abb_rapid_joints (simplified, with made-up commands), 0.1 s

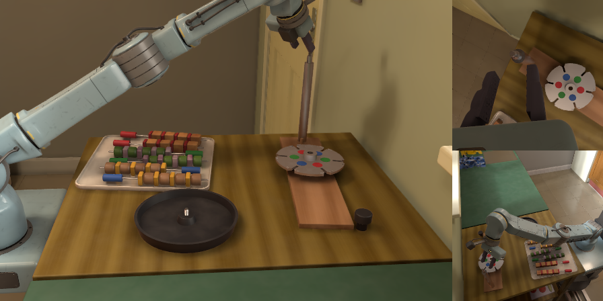R joints -20 61 -102 30 78 113 101, 781 125 264, 52 38 -77, 59 -81 -1, 37. Torso joints 511. Base. Camera 472 -958 510, 10 90 -42, 99 -10 2
MoveAbsJ [-20.0,61.3,-102.2,30.2,77.6,112.9,101.4], v10, fine, tool0;
g_MoveTo 37.0;
Set_torso [510.7];
Set_base [0.0,0.0,0.0];

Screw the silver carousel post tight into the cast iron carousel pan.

MoveAbsJ [-21.7,62.9,-101.3,33.0,77.8,110.9,100.5], v150, fine, tool0;
Set_base [0.1,-0.1,0.0];
